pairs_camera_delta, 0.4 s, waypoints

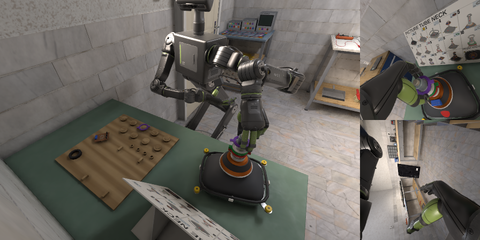R 275 -168 968, 79 -59 16, 61 79 -8, 96, tips 15 -12 123, 21 106 124, 4 106 125, -13 107 122, -28 104 102. L 207 67 558, 2 80 60, 4 -60 80, 50, tips 15 -14 124, 24 -79 125, 6 -79 125, -10 -41 59, -22 -40 53. Base. Camera 650, -3 -78 -62

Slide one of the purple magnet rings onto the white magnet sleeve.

R: position x=+0 y=+0 z=+0 rotation rx=-0.1 ry=+0.0 rz=-0.1 thumb thumb_x=+0 thumb_y=+0 thumb_z=+0 | L: position x=+1 y=+3 z=+2 grip=-14 thumb thumb_x=+1 thumb_y=-6 thumb_z=+0 index index_x=+0 index_y=+4 index_z=+0 middle middle_x=+0 middle_y=+2 middle_z=+0 ring ring_x=+0 ring_y=+0 ring_z=+0 little little_x=+0 little_y=+0 little_z=+0 | base forward=+0 left=+0 turn_left=+0.0
